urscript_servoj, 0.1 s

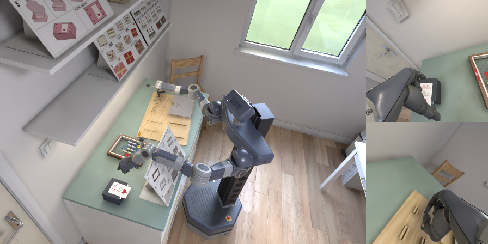R joints 76 87 -102 34 59 -69 79, 342 -810 25, -2 -4 -100, -34 -94 4, 0, tips 17 35 106, 19 56 108, 7 44 66, -10 41 59, -21 40 53. L joints 12 111 -106 52 99 -56 40, 693 40 201, 1 -14 -99, -100 8 -2, 64, tips 15 7 125, 15 -101 125, 6 -44 74, -9 -40 66, -21 -40 60. Torso joints 474. Base. Camera 694 877 1422, -24 -67 -70, -96 25 9
servoj([1.3242, 1.5132, -1.7794, 0.5987, 1.0249, -1.1994, 1.3800]) # right
rq_move(254) # right
set_thumb([0.017, 0.035, 0.106]) # right
set_index([0.019, 0.056, 0.108]) # right
set_middle([0.007, 0.044, 0.066]) # right
set_ring([-0.010, 0.041, 0.059]) # right
set_little([-0.021, 0.040, 0.053]) # right
servoj([0.2168, 1.9359, -1.8470, 0.9077, 1.7320, -0.9703, 0.7013]) # left
rq_move(85) # left
set_thumb([0.015, 0.007, 0.125]) # left
set_index([0.015, -0.101, 0.125]) # left
set_middle([0.006, -0.044, 0.074]) # left
set_ring([-0.009, -0.040, 0.066]) # left
set_little([-0.021, -0.040, 0.060]) # left
set_torso([0.474])
set_base([0.000, 0.000, 0.0000])

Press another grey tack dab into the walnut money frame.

servoj([1.3920, 1.5647, -1.8030, 0.7649, 1.0498, -1.2022, 1.3797]) # right
rq_move(255) # right
set_thumb([0.018, 0.037, 0.105]) # right
set_index([0.019, 0.052, 0.106]) # right
set_middle([0.007, 0.045, 0.064]) # right
set_ring([-0.010, 0.042, 0.058]) # right
set_little([-0.021, 0.041, 0.052]) # right
servoj([0.2174, 1.9359, -1.8473, 0.9089, 1.7315, -0.9694, 0.7022]) # left
rq_move(86) # left
set_thumb([0.016, 0.007, 0.124]) # left
set_middle([0.006, -0.044, 0.075]) # left
set_base([0.000, 0.000, -0.0006])
